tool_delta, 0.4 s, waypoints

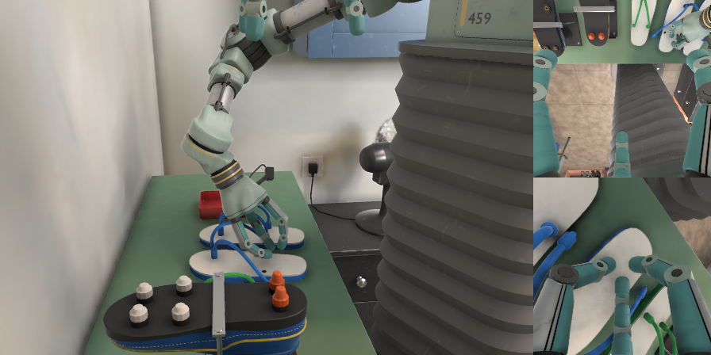R 10 430 752, 50 86 -12, 23 -27 -94, 18, tips 0 -17 147, 15 9 147, -14 9 146. L 22 16 530, 0 100 0, -59 0 81, 142, tips 0 82 147, 71 -41 147, -71 -41 147. Base. Camera 1257, 0 36 93, 100 0 0

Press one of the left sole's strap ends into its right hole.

R509503464504505491504t500498500i501501500m498501500 L500500500 B500500500
